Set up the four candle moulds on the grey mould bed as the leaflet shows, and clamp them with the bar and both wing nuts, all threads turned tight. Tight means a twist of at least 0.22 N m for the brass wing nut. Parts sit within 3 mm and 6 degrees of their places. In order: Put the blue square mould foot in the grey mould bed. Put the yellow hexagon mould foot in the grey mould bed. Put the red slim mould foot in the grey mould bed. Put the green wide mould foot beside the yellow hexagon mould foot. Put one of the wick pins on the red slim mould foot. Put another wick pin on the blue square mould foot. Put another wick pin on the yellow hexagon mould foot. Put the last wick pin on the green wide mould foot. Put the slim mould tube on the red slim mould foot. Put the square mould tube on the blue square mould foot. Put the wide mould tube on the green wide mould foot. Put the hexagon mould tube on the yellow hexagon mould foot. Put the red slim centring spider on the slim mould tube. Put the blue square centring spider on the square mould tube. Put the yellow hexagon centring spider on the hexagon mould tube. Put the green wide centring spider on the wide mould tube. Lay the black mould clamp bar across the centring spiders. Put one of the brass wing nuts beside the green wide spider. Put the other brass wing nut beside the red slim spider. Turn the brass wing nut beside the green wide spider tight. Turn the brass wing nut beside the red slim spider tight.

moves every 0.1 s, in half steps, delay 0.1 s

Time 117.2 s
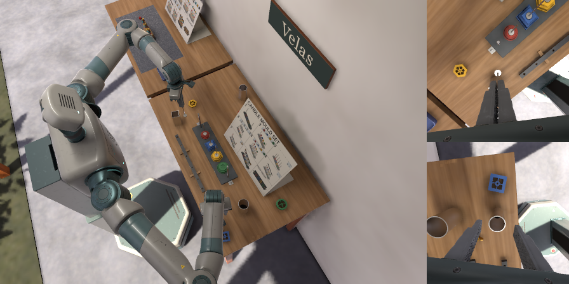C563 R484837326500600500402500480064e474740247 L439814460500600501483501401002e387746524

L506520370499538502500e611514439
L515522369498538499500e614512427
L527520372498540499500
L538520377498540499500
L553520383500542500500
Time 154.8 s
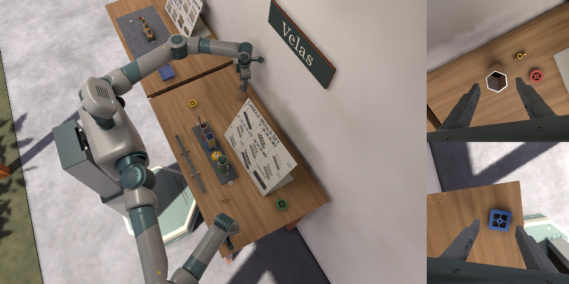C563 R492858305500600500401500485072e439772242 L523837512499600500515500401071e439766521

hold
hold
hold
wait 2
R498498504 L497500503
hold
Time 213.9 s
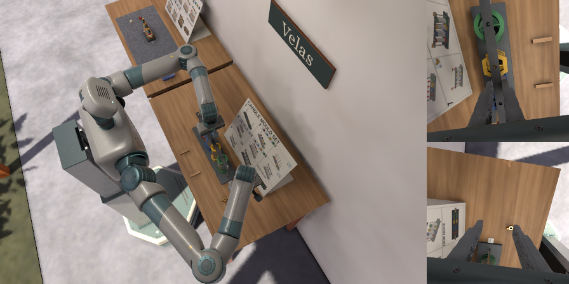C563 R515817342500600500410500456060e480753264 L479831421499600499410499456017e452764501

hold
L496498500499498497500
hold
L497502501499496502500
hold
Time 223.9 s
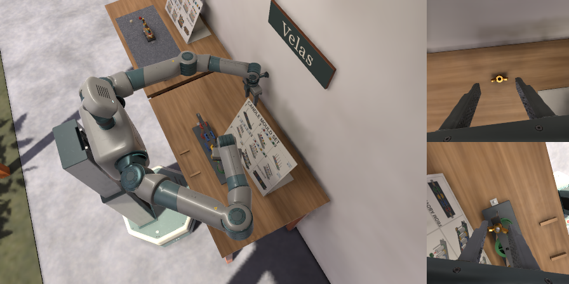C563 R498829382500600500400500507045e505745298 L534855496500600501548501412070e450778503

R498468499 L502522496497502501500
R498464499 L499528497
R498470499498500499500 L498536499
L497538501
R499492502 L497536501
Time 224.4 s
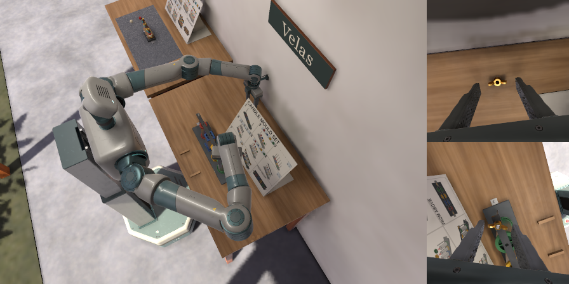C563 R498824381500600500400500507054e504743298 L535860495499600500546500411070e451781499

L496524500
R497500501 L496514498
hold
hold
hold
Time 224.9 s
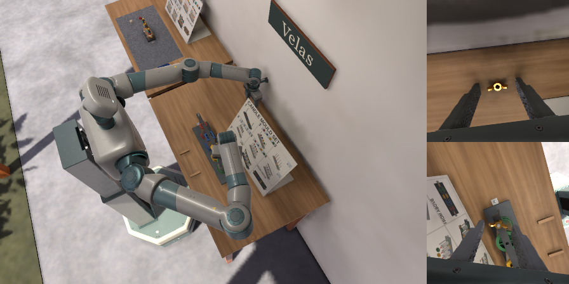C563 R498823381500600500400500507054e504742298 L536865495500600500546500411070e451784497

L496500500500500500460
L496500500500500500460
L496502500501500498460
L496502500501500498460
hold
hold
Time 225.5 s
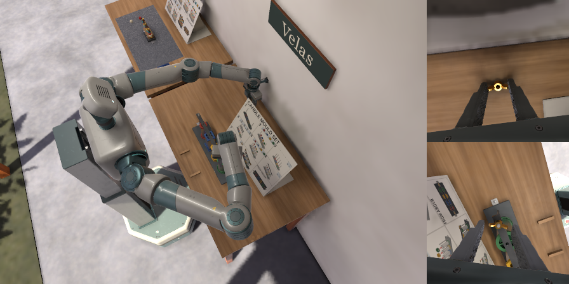C563 R498823381500600500400500507054e504742298 L535866495500600500546500411040e451784498

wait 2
L492484499
L486466496e498474519
L467444486
L444436474
L416434462
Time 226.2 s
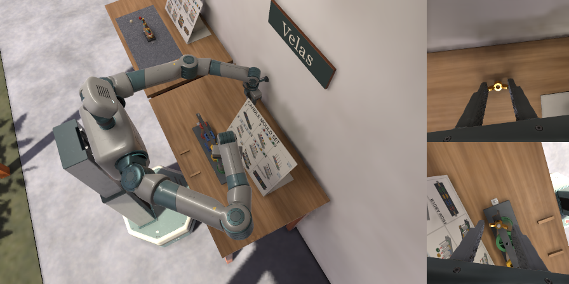C563 R498823381500600500400500507054e504742298 L534861494500600501547500411040e449780503

L397434455497498501500
L389436450
L385436448498496504500e446466568
L386438446e457462553
L385438448
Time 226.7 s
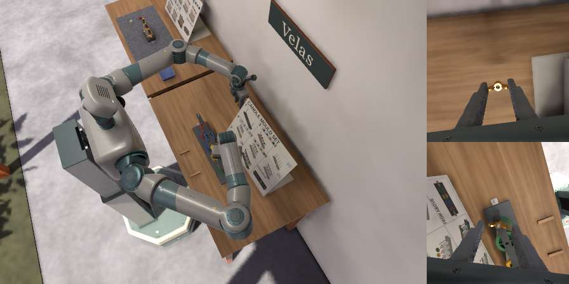C563 R498823381500600500400500507054e504742298 L514847485502600501548500412040e437774522

L386438446498498504500
L385436448
L388436447497496503500
L386438446
L386438446e478464521
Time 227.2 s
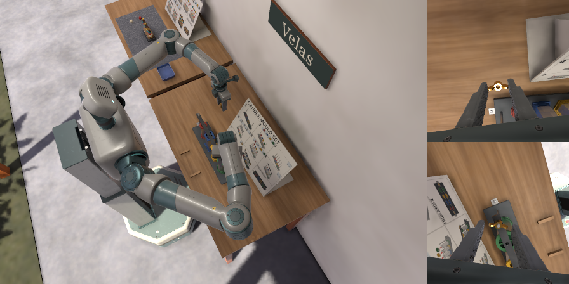C563 R498823381500600500400500507054e504742298 L490833473501600501549500413040e428766532

L388440447499498502500e483458514
L394450452
L404464456
L424484465498498504500
L446498474
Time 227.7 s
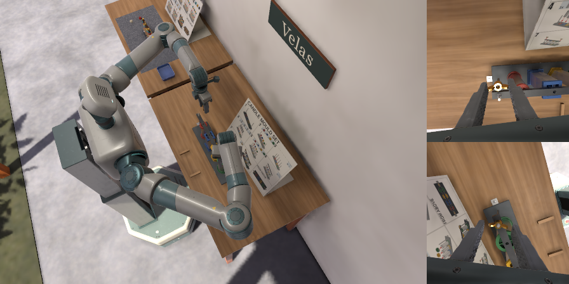C563 R498823381500600500400500507054e504742298 L467821463501600500551500414040e424759536

L471504485499498502500
hold
L494502498
hold
hold
L498512499
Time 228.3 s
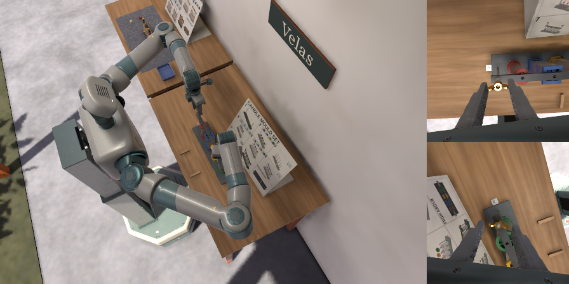C563 R498823381500600500400500507054e504742298 L460821459500600500551500414040e424759536

L496522498
L496526498
L498524499501500498500
L498520499
L498520499
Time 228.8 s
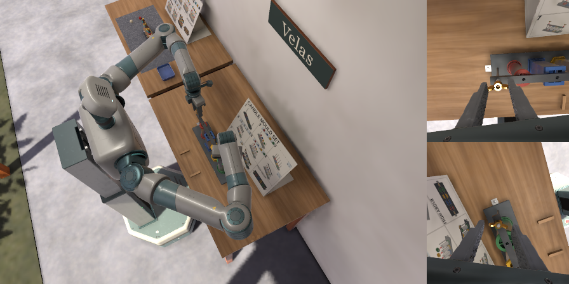C563 R498823382500600500400500507054e504742298 L460824459500600500552500414040e424761536

L496520498
L496518500
L496512500
hold
hold
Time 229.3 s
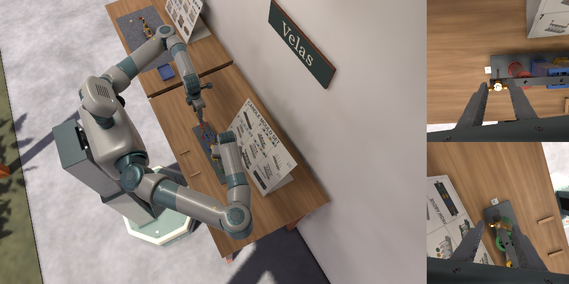C563 R498823381500600500400500507054e504742298 L460828459501600500551500414040e424764536

hold
R479502513 L496502500499500502514
R466504524
R452506536
R454508537502500501500e515486546
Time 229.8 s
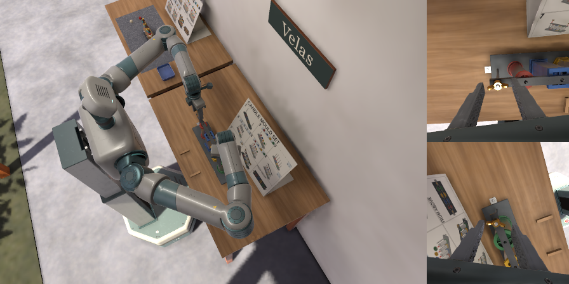C563 R496823383500600500400500507054e505742300 L460828459500600500551500414054e424764536

R465516526e512496533
R482522512
R499518502500498500500
R511512496500496500500
R518504488500492500500
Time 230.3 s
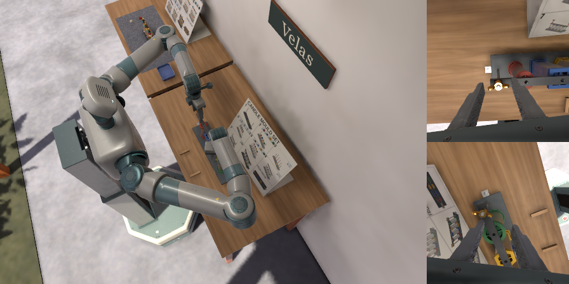C563 R490826388500600500400500507054e508742307 L460828459500600500552500414054e424764536

R518502479500490500500 L496498498
R514500469500488500500 L493482501
R506502461500488500500 L483464504
R500502459500488500500 L458466517
R498502455500488500500 L437484525
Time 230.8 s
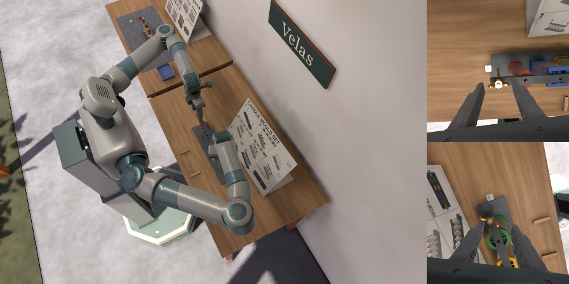C563 R493826383500600500400500498054e505744299 L459824460500600500551500414054e422761537

R490502458498490499500 L445508522
R480500465498488499500 L468520514
R473502477498488499500 L487520510
R467502486500488500500 L494512515500504500500
R462502497499490502500 L498504525500508500500
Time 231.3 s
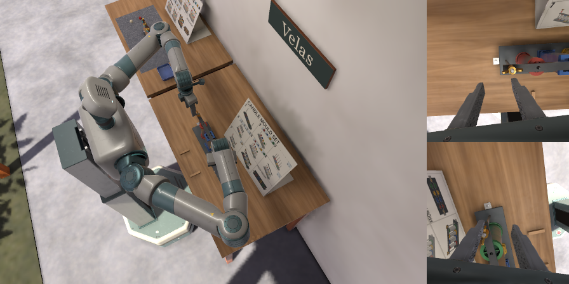C563 R491826375500600500401500489055e501745292 L451826463500600500551500414054e416763541

R462500507499488502500 L503502534500512500500
R471500522499488502500e516486533 L516500533500514500500
R482502531500488500500 L529502530500514500500
R489502536500488500500 L538502523500514500500
R493502536500488500500 L543502521501514498500e506492496
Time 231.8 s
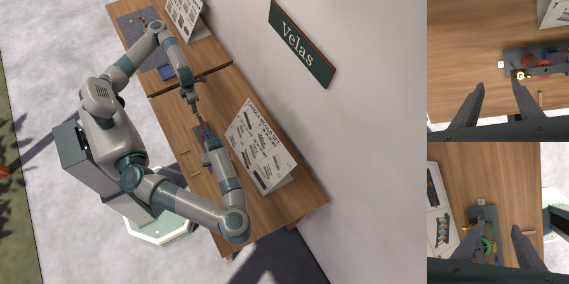C563 R485826377500600500402500482055e503744296 L453826469500600499544500410054e412763544

R500500535500488500500 L543502508501514498500
R511500531500488500500 L539502495501514498500
R522502520502488501500 L530502476500514500500
R530502511502488501500 L523500466501514498500
R533502499502488501500 L509500460501514498500
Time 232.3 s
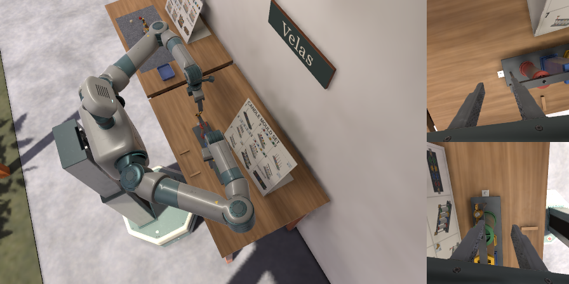C563 R486826384500600499404499473054e507743304 L461826470499600499534500406053e416763541

R534502491501488498500 L497500462501514498500
R529502478501488498500 L481502468500514500500
R522502468501488498500 L468502478498514499500
R517502461501488498500 L461502485498514499500
R514502458501488498500 L456502492498514499500
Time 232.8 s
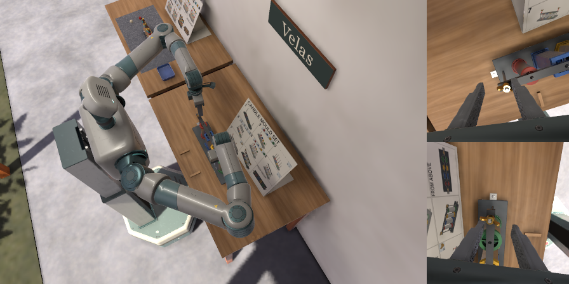C563 R493827381499600500407499464054e504745297 L460826463500600500523500403054e420763538

R503500458499490497500 L459502504499514502500
R493500462498490499500 L467502516499514502500
R480502470498488499500e485496474 L478502530499514502500
R473502477500488500500 L488502538500516500500
R465502485500488500500 L502502540502516501500
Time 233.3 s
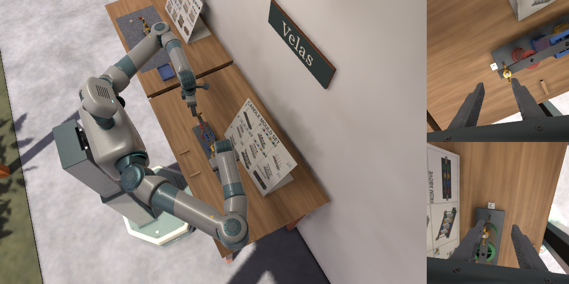C563 R494826374500600500410500457055e501746290 L454826464500600499513499401054e416763541

R462500497500488500500 L515502537502514501500
R467502512498488499500 L530502526502514501500
R474502524499488502500 L539502515500514500500
R478502530500488500500 L545502506501514498500
R479502532500488500500 L546502500501512498500
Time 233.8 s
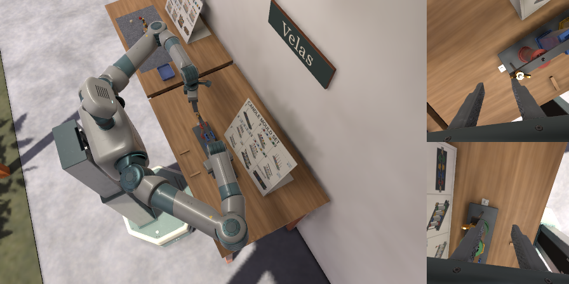C563 R487827374500600500414500448054e502745293 L458826471499600499500499400055e414764543

R488502534500488500500 L545502491502512496500
R499502532500488500500 L534502478501512498500
R512500527502488501500 L520502465501514498500
R521500522502488501500 L507500459501514498500
R531500514502488501500 L491500459499514497500
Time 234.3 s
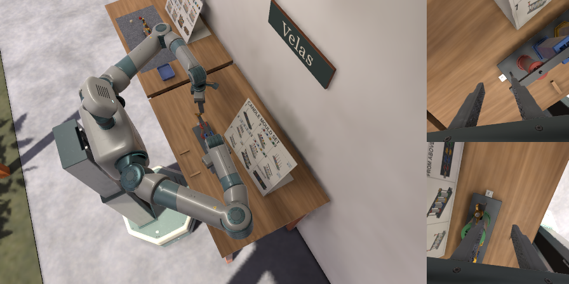C563 R487827381500600500420500441054e505744300 L466826468499600500490500400053e421764538

R535502504500488500500 L480500465498514499500
R535502489501488498500 L468502478498514499500e499492502
R529502478501490498500 L465502491500514500500e492492508
R518500479501492498500 L470502500
R508500486
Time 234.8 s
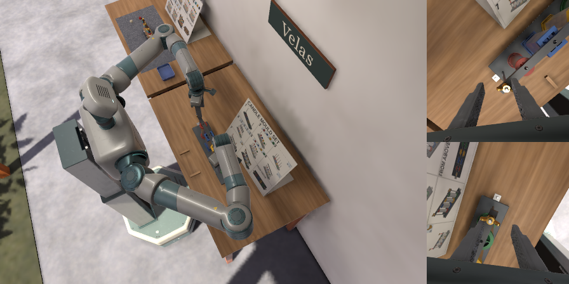C563 R493827381499600500425499434054e504745297 L463826463501600500481500402054e422763537

hold
hold
hold
R507502490501498498500 L487502505499506502500
R516502479501494498500e488500482 L476500509499512502500
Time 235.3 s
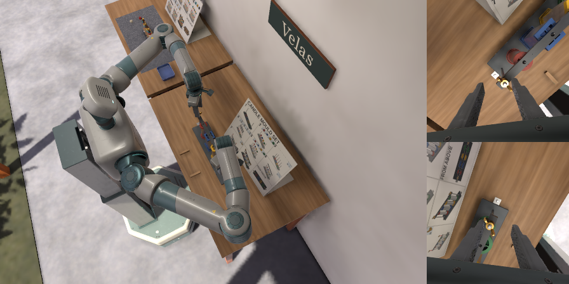C563 R495827379499600500426500433054e503746296 L461826463500600500479500402054e421763538

R516502468501492498500 L472500520500516500500
R507502464500490500500 L477500527500516500500
R494502465498488499500 L491502535500514500500
R483502469498488499500 L506502537500514500500
R473502477498488499500 L521502533500514500500
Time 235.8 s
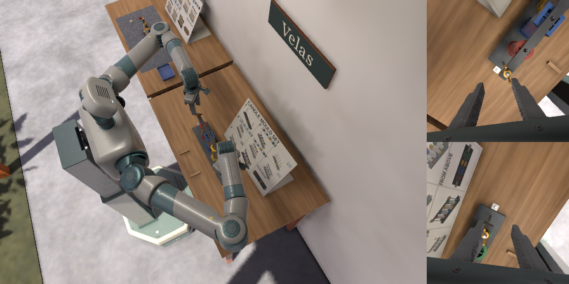C563 R497827372500600501431501428055e499747288 L457826468499600499468499405055e415763542

R467502486500488500500 L530502526500514500500
R465502500500488500500 L537502510501514498500
R467502512499488502500 L543502497501514498500
R467502521500488500500 L544502484501514498500
R468502523499488502500 L542502479501512498500
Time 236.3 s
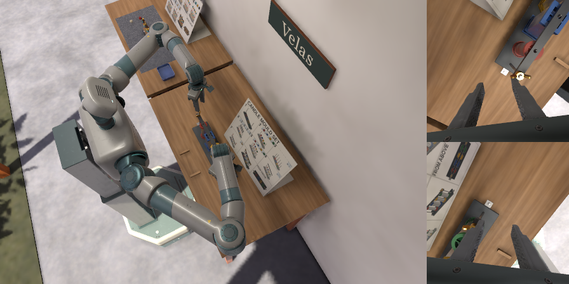C563 R491827371500600500437500422054e500747288 L464826470499600499458498409055e417764540

R477502527500488500500 L536502472502512496500
R488502532500488500500 L520502465501512498500
R501500533500488500500e519484537 L502502460501514498500
R512500532500488500500 L489500460499514497500
R525500524500488500500 L477500468498514499500
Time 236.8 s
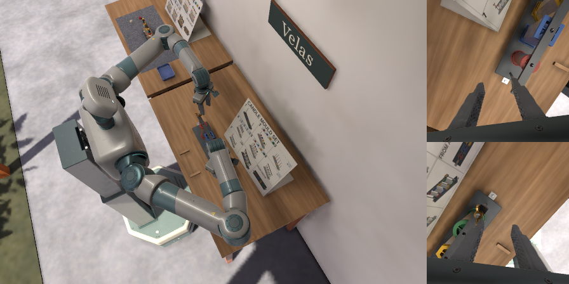C563 R488827376500600500444500417054e503746294 L470827465499600500450499414053e424764536

R532500516502488501500 L466502477498514499500
R534502502503488499500 L462502492500514500500
R534502491503488499500 L462502507500514500500
R536502483501488498500 L463502519499514502500
R537500479501488498500 L467502527499514502500
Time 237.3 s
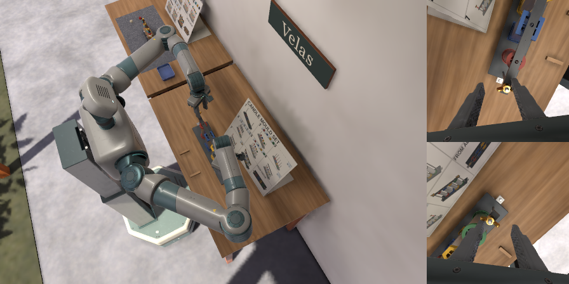C563 R494827379500600500452500413054e504745296 L464826461501600500441500419054e424764536

R531500474499488497500 L478502532499514502500
R520502469498490499500 L491502535500514500500
R504502465498490499500 L507502534500514500500
R494502465500490500500 L520502530500514500500
R483502469500488500500 L532502521500514500500
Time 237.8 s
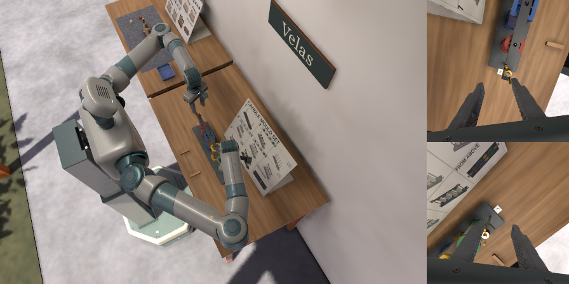C563 R500827374500600500459500409055e500747290 L461827467500600499432499426054e417764540

R474502475500488500500 L540502509501514498500
R468502488500488500500 L541502492501514498500
R465502500500488500500 L536500477501514498500
R464502508500488500500 L531500468501514498500
R460502511499486502500 L527500462501514498500
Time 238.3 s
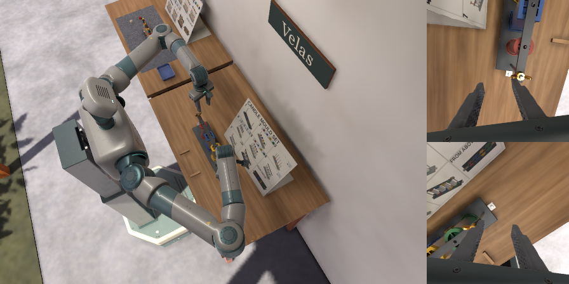C563 R496827369501600501467501406055e498749285 L468827469499600499425499434054e420765538

R466500518499486502500e516486529 L516500457501514498500
R476500525500488500500 L501500457500514500500
R490500533500488500500 L484502461498514499500
R500502535500488500500 L472502468498514499500e510492491
R512502533500488500500 L463502480498514499500e500492500
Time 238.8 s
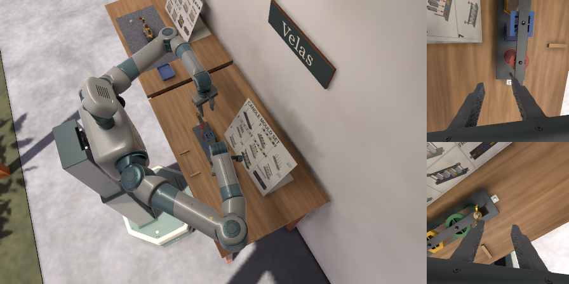C563 R490827374500600500477500403054e502746292 L471827460499600500417499444053e428765532

R521502527500488500500 L459502493500514500500e489494510
R532500516502488501500 L462502512500514500500
R535500509502488501500 L469502521500514500500
R529508515 L468510514
R519516526 L465516500
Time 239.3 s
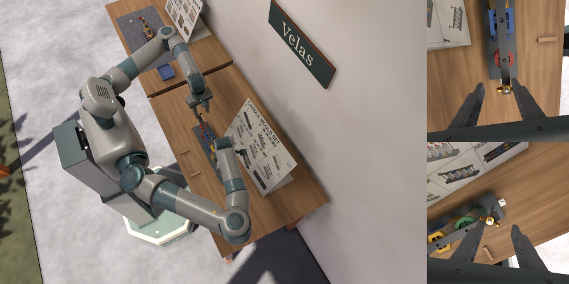C563 R496828378499600500486500401054e503746295 L464827459500600500412500453054e424764535

R508516527 L473516493
hold
hold
R496500498501500498460 L496500498500500500460
R496500498501500498460 L496502500500500500460
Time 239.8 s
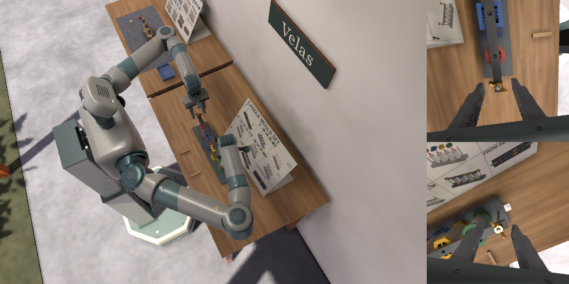C563 R498830382500600500487500401054e505747298 L460829459500600500411500454054e424765535

R498500499500500500460 L497502501500500500460
L493502501499500502478
hold
R497500501501500498463
hold
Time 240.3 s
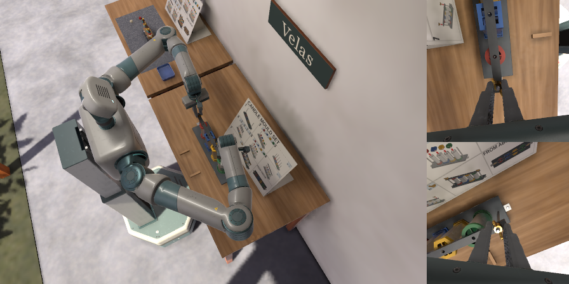C563 R498830382499600500487500401016e505747298 L460829459500600499411499453015e424765536

hold
R497502501500508500500 L496500500500508500500
R497502501500544500500 L496500500500544500500
R497502501500584500500e501496503 L496502500500584500500
R497502501500608500500 L496500500500608500500
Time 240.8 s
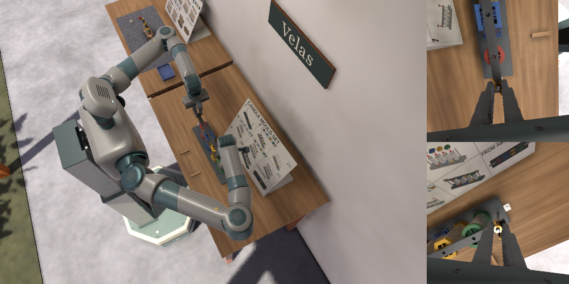C563 R498830382500600500474500404016e505747298 L460829459499600499406499466015e424766536

R497500501500610500500 L497500501501612498500
R497500501500602500500e501496503 L497500501499602497500
R497500501500592500500 L497500501499592497500
R497500501500580500500 L497500501499580497500
R497500501500568500500e501494503 L497500501501570498500
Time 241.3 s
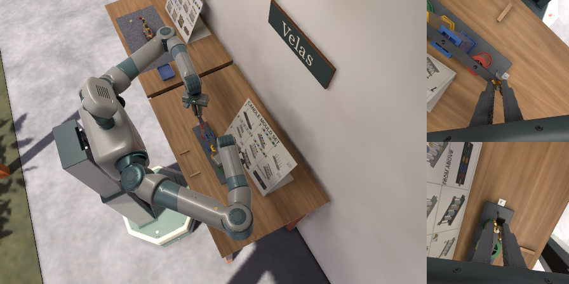C563 R498830382501600500414500449016e505746299 L460829459499600499408500540015e424766536

R497500501500544500500 L497500501500548500500
hold
R497500501500508500500
hold
hold
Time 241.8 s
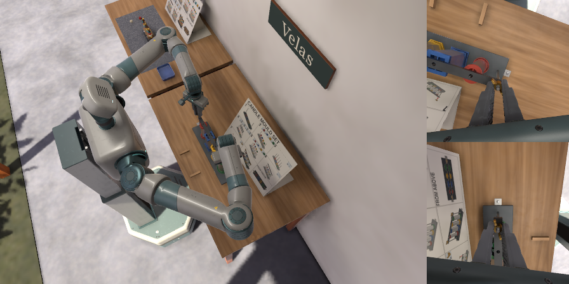C563 R498830382500600500404500471016e505746299 L460829459499600500420499561015e424766535

R497500501500502500524 L498500499499504497525
hold
hold
L497502501500502500500
R498500499 L497500501
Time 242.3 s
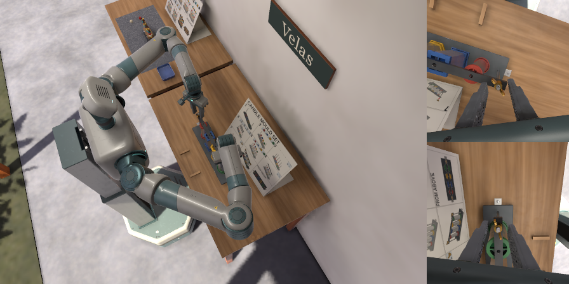C563 R498829382500600500404500472040e505746299 L460829459500600499421500562040e424766536

R498488499 L497488501
R498472499 L496472500
R498450495 L494452504
R501432487 L490434509
R504418471 L480422520
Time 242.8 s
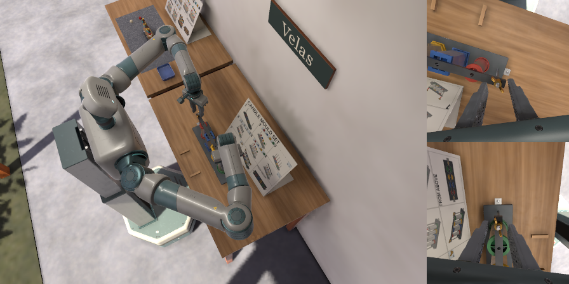C563 R498824381500600500404500472040e504743297 L460823459500600499422500562040e423762536

R509412458e466466453 L471416531
R510420452e463472449 L466422538e458444527
R508432456 L470434535
R506450466 L475450528
R505466474 L482466521
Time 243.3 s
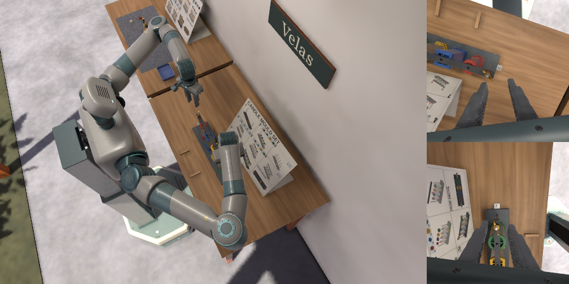C563 R500807373501600500404501472040e496738287 L454807466500600499422501562040e415751541

R502482486
hold
hold
hold
hold
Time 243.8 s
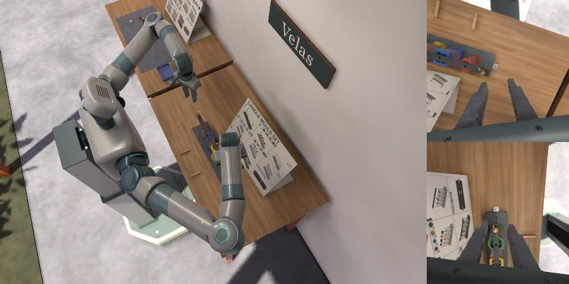C563 R501803370500600500404500472040e495737285 L453803468500600499422500562040e414750542

hold
hold
hold
hold
hold
